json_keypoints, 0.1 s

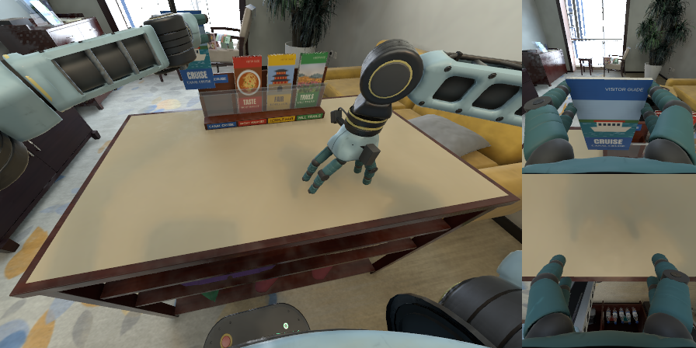R 357 -242 892, 0 0 -100, 0 -100 0, 112, tips 18 -66 131, 19 66 131, -19 66 131, -19 -66 131. L 763 63 1119, 100 0 -3, 0 -100 0, 92, tips 19 54 131, 19 -54 131, -19 -55 131, -19 55 132. Base. Camera 131 -19 1195, 67 -13 -74, -19 -98 0
{"right": {"points": [357.7, -241.8, 1012.4, 357.6, -175.8, 892.5, 357.0, -307.5, 892.4], "thumb": [18.1, -66.3, 131.0], "index": [18.6, 65.8, 131.2], "middle": [-18.6, 65.8, 131.2], "ring": [-18.6, -65.9, 131.1]}, "left": {"points": [643.5, 62.6, 1123.0, 763.5, 6.5, 1118.6, 763.4, 118.9, 1119.0], "thumb": [18.5, 54.3, 131.0], "index": [18.6, -54.3, 131.2], "middle": [-18.6, -54.6, 131.2], "ring": [-18.6, 54.6, 131.6]}, "base": [0.0, 0.0, 0.000]}

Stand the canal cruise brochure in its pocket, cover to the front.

{"right": {"points": [357.9, -241.1, 1012.6, 357.8, -175.5, 892.5, 357.3, -307.2, 892.7], "thumb": [18.2, -66.3, 131.0], "index": [18.6, 65.7, 131.2], "middle": [-18.6, 65.7, 131.2], "ring": [-18.6, -65.3, 132.0]}, "left": {"points": [643.6, 63.8, 1122.7, 763.5, 15.1, 1118.5, 763.6, 112.6, 1118.6], "thumb": [18.5, 41.1, 132.2], "index": [18.6, -32.3, 132.9], "middle": [-18.6, -31.8, 132.9], "ring": [-18.6, 33.3, 132.9]}, "base": [0.3, -29.7, 0.001]}
